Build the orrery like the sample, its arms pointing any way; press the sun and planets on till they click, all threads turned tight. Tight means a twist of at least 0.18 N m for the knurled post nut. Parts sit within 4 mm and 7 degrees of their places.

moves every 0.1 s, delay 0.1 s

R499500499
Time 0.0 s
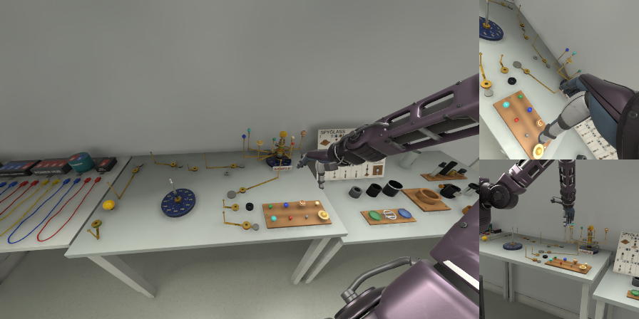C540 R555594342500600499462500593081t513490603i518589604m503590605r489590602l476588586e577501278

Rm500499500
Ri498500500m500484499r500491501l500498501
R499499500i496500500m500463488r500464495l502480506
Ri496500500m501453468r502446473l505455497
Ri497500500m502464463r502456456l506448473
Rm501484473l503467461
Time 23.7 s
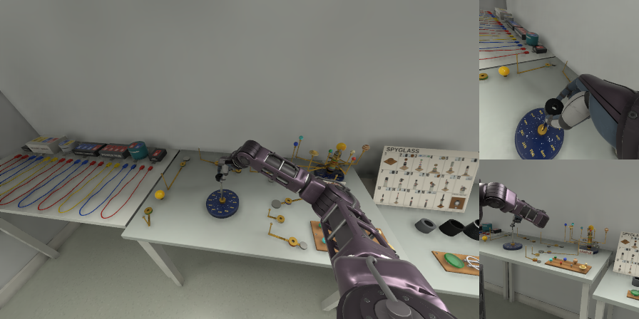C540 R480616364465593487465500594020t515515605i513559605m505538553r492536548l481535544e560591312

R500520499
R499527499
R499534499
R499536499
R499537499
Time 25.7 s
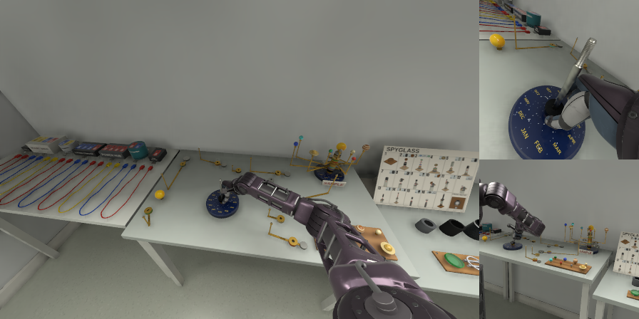C540 R480649364465593487465500594023t514513605i513560605m505538553r492536548l481535544e556603306

Rt499489500i500515500m500500505r500499504l500499503
Rt499493500m500499506r500500503
Rm500500505r500498505l501498504
Rm500500504r500498503l501499503
Rr500499503
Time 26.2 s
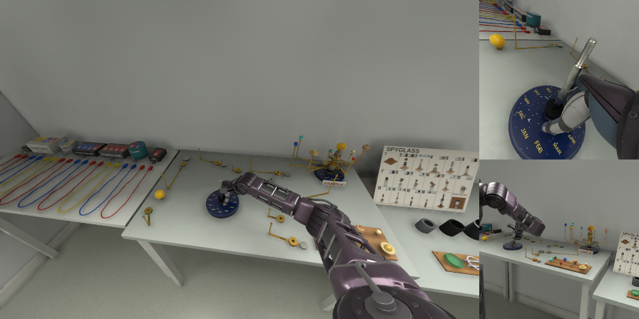C540 R480649364465593487465500594040t513503605i513575605m505537560r492535553l482533548e556603306

Rm500500502l500500502
R500499499r500500501
R500495499r500500501
R500487498
R505476499
R514466500
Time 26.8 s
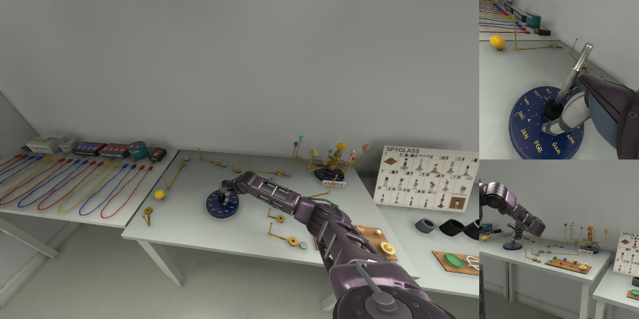C540 R480646364465593487465500594040t513503605i513575605m505537562r492534555l482533550e558601306

R528463500500499500500
R541469500
R551478500500498500500
R555486500500498500500
R556491501500498500500
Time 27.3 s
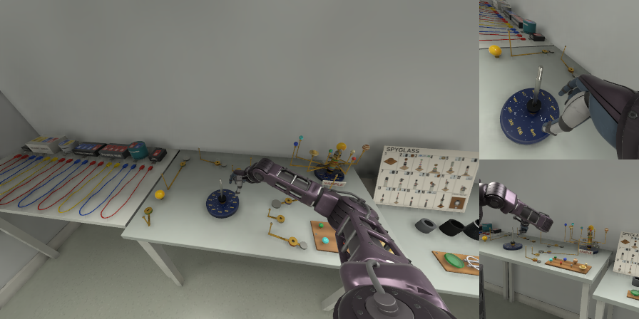C540 R498632364465593487463500593040t513503605i513575605m505537562r492534555l482533550e575592304

R557496501500498500500
R558498501500498500500
R558501501500498500500
R557503501500498500500
R556506501500498499500
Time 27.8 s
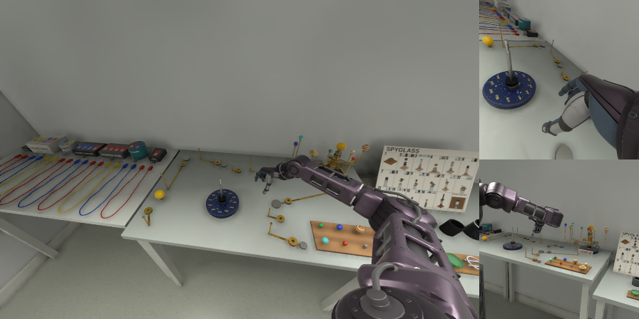C540 R526631365465593486460499592040t513503605i513575605m505537562r492534555l482533550e590582295

R556511501500498499500
R554517501500498500500
R546526501500498500500
R534535501
R520537500
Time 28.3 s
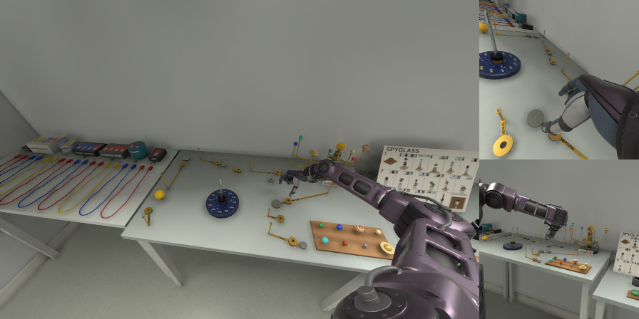C540 R552639366466593485458499591040t513503605i513575605m505537562r492534555l482533550e593583291

R508529499
R501517499
R499507499
hold
hold
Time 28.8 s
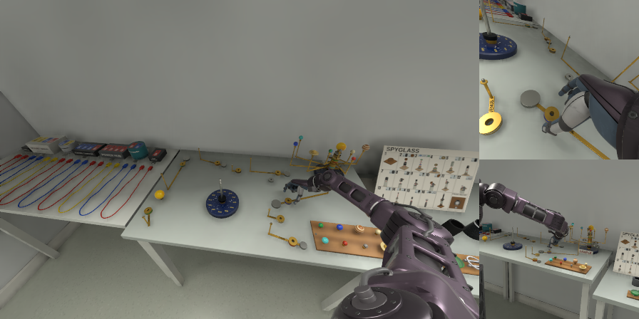C540 R556650366466593484457500590040t513503605i513575605m505537562r492534555l482533550e590588291

hold
R500506500t500503500i500494500e497501503
R500512500
R499516500t500503500i500494500
R499515499t500503500i500494500
R499512499t500503500i500495500
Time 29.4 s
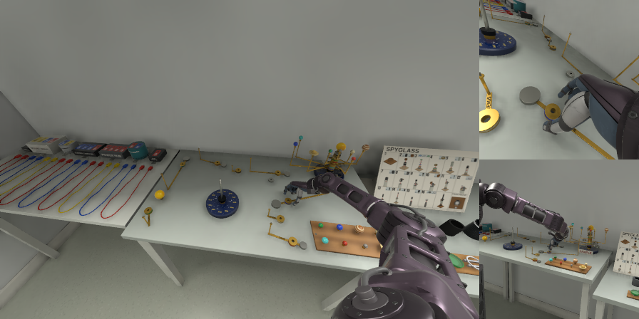C540 R556655366466593484457500590034t513506605i513569605m505537562r492534555l482533550e588591292

R500508499t500503500i500495500
Rt500503500i500495500
Rt500504500i500496500
R499499500t500504500i500495500
Rt500505500i500496500
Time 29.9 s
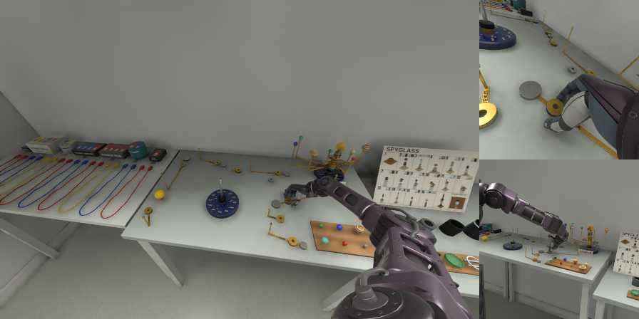C540 R556658366466593484457500590026t513511605i513561605m505537562r492534555l482533550e587592292

Rt500505500i500496500
Rt500505500i500495500
Rt500505500
Rt500502500i500499500
Rt500506499i501495499l501500499
R499495499t501513497i502488496m500500497r500500497l501500498
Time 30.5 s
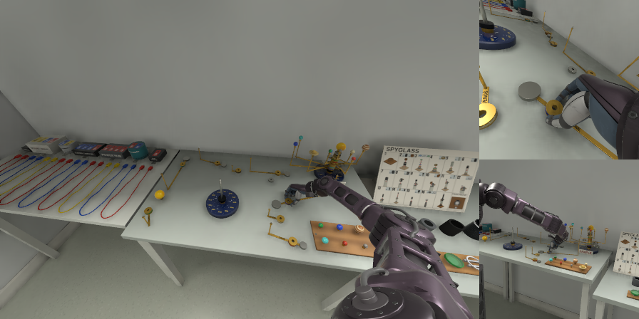C540 R556657367466593484457500590018t513516605i513557606m505537562r492534555l482533550e587592292

R499487499t501517496i502483495
R495474499500499500500l501500498
R487461498t501517496i502483495m500500497r500500498l500500498
R476454498500498500500r500500498
R466454498500497500500m500500497r500500498l500500498
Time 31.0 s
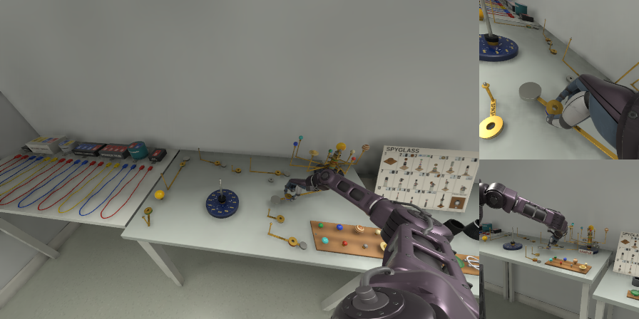C540 R553647366466593484456500590016t513517605i512556605m505537558r492534552l482533547e590587291

R457457499500496500500
R452462498500495500500i503484495m500500497r500500498l501501498
R449467498500495500500
R447470498500495501500
R445471498500494501500m500501498r500501498l500500498
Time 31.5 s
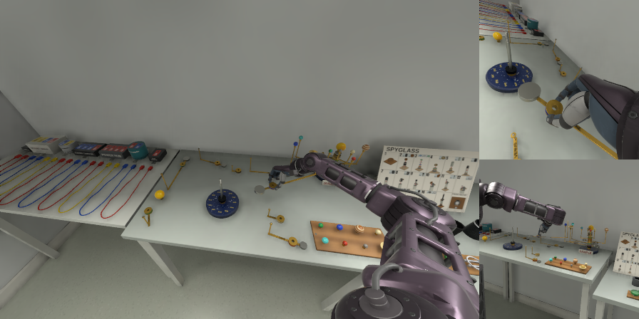C540 R529626366468593481449500586016t513518605i513556605m505537554r492534549l483534545e588581297

R445473498500494500500
R445474498500494500500e473502523
R445475498500495500500
R443476497500495501500
R443478497500495500500t502517496r499501499l500501500
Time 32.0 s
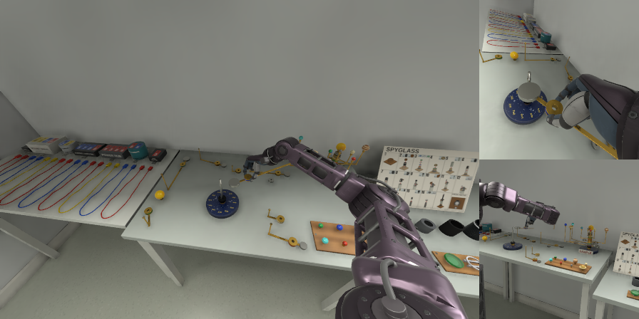C540 R502614365470593478441500581017t513518604i514556605m505538553r492535548l482534543e575583308

R444482498500494500500
R446489498500494500500
R457499498
R476509498
R493511498
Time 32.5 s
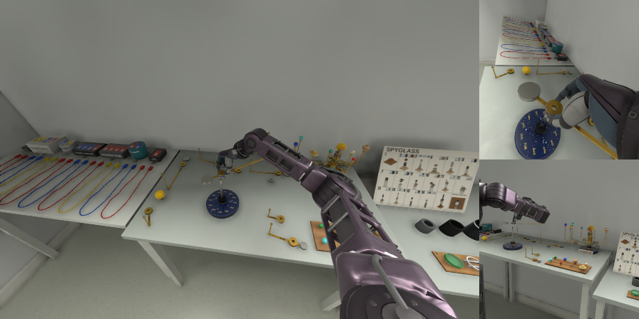C540 R480611364472593476436500576017t513518605i514556605m505538553r491536547l482535543e559585315

R500507498
hold
R499500499500499500500
hold
hold
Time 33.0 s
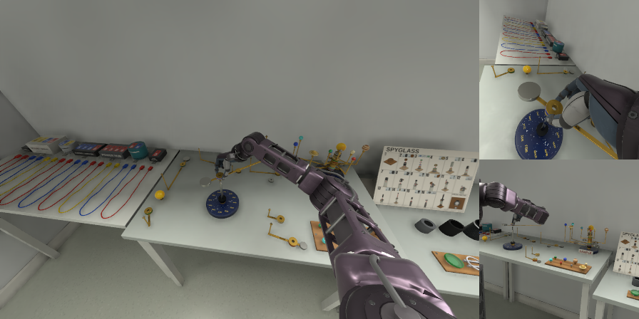C540 R480614364471593475435500576017t513518605i514556605m505538553r491536547l482535543e558586315

R500501498
R500504497
R499506497
R499506498
R499509499
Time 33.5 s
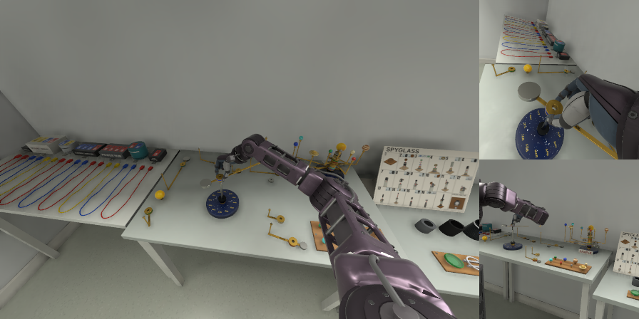C540 R480616364471593475435500576017t513518605i514556605m505538553r491536547l482535543e558587315

R499515499t503517496r500501500
R499525499
R500533498
R500538499
R499540498e497514494
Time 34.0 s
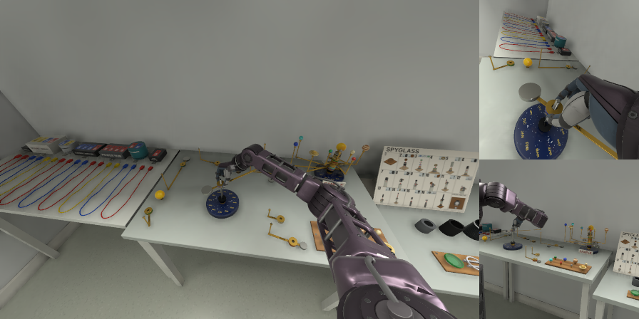C540 R480629364471593475435500576016t514518604i514556605m505538553r491536547l482535543e557592312

R499541498
R499537498
R499529498
R499520498
R499510498
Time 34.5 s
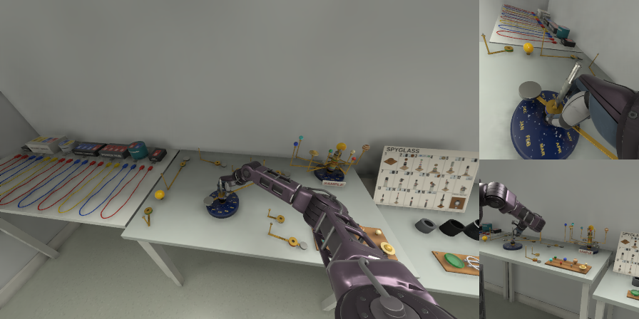C540 R480645364471593475435500576016t514518604i513556605m505538553r491536547l482535543e554598310

hold
hold
hold
Rt501509499i501492498
Rt501500500i500499500
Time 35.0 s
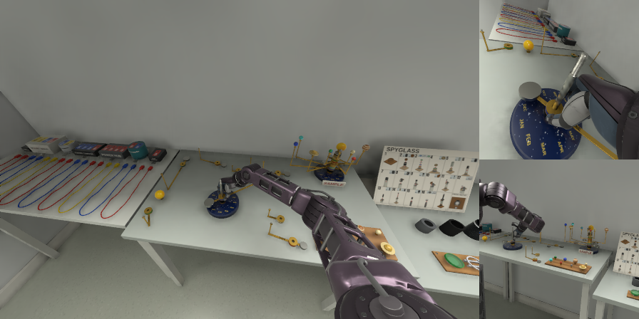C540 R480646364471593476435500576017t514518605i513556605m505538553r491536547l482535543e554599310

Rt500498500i500502500
Rt500496500i500504500
Rt500490500i500512500m500499502r500500501l500500501
Rt500485500i500518500m500499506r500500503l501498502
R500499500t500490500i500514500m500498506r500499504l500499504
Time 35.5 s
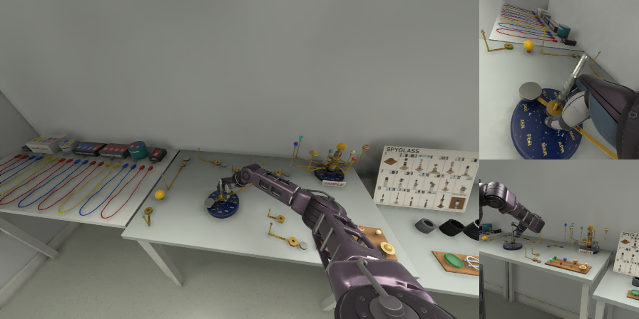C540 R479646364471593475435500576032t513508605i513568606m505537555r491536548l482534544e554599310

Rm500499506r500498506l500499503
Rm500500504
Rt499500500l500500501
Ri499500500m500501502r500500502l500500501
hold
R500494499l501500501
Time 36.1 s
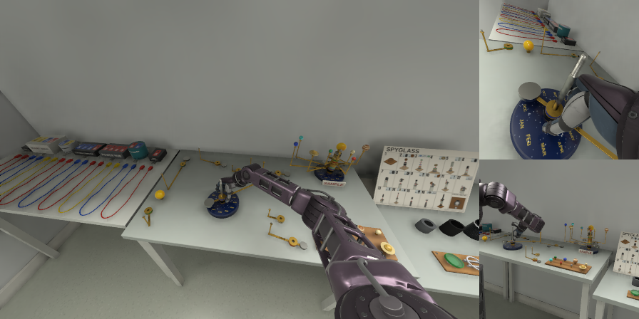C540 R480646364471593476435500576040t512503605i513575606m505537562r491534555l481533547e554598310

R500487499l501500501
R501474499l500500501
R502461500501501500500l500500501
R506450503501502499500l500500501
R511445506500503499500
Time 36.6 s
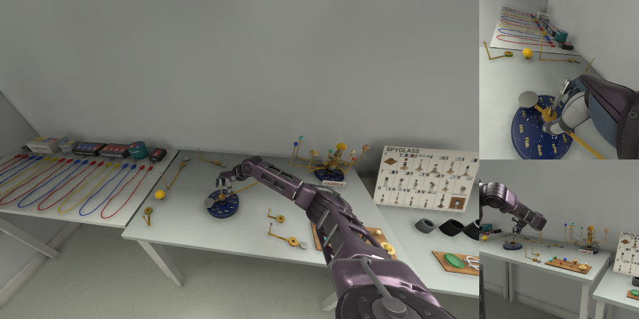C540 R481632365471593477436500577040t512503605i512575606m505537562r491534555l482533549e558593312

R517445510500504499500
R522448512501505499500l501500501
R524450514501505499500e514473505
R524453514501505499500
R521462512501505499500
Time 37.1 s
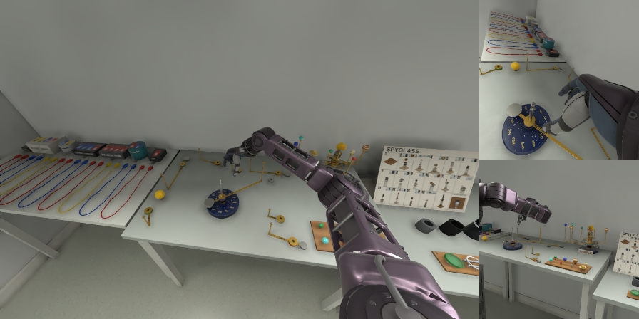C540 R491607371471594480442500582040t512503605i512575606m505537562r491534555l482533550e564581315

R515472508500504499500
R509484505500502499500
R503492502
hold
hold
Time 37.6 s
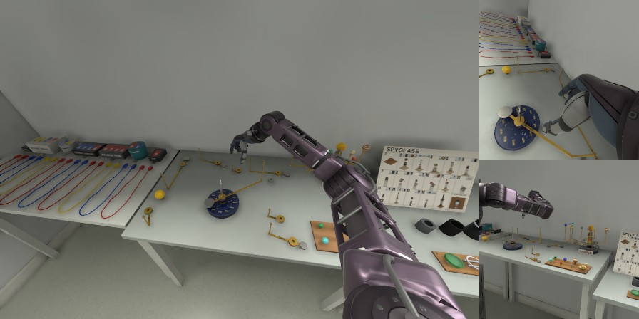C540 R496599374471594481445500584040t512503605i512575606m505537562r491534555l482533550e565577316

hold
hold
hold
R499500498
hold
R499499498
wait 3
B502501502
B510503506
B522506512
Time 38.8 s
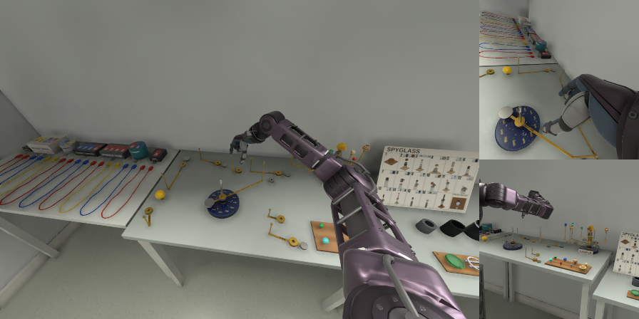C540 R495599374471594482445500584040t512503605i512575606m505537562r491534555l482533550e565577316

B533510518
B543514523
B551517527
B557518531
B560519533
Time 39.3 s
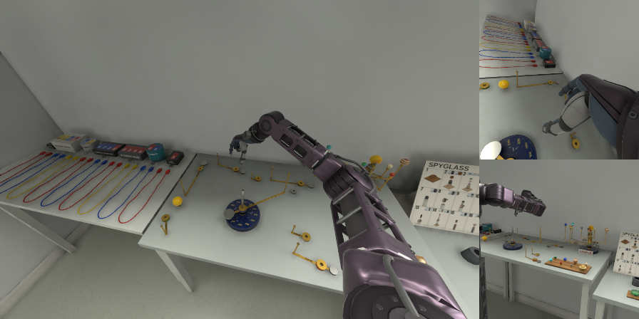C540 R495599374471594481445500584040t512503605i512575606m505537562r491534555l482533550e565577316

B562520534
B561521534
B558520533
B554518530
B547515526
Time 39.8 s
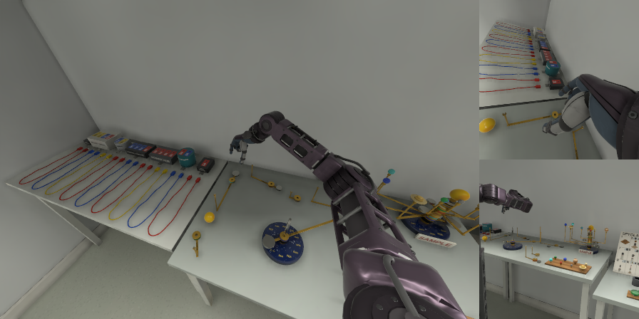C540 R496599374472594481445500584040t512503605i512575606m505537562r491534555l482533550e565577315

B538512521
B528508515
B517505509
hold
hold
